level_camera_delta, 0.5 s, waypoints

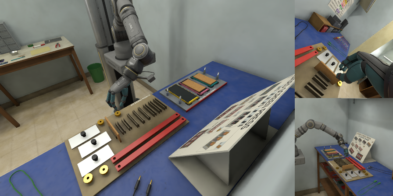R -146 362 397, -20 97 -15, -77 -26 -59, 15, tips 13 26 104, 20 53 105, 5 53 105. Base. Camera 1288, -6 64 76, 100 9 0

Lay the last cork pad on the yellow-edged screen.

R479541484500499500499t500501500i500500500 B500500500
